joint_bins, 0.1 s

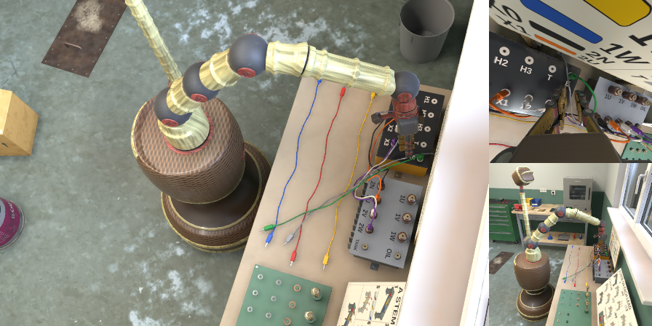R joints 4 38 -2 76 -15 60 -7, 770 -111 142, 12 -24 -96, 16 -95 26, 18. Torso joints 39. Camera 609 -799 1788, -19 35 -92, 98 9 -17

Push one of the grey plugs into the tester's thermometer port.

128 128 128 128 128 127 128 35 128
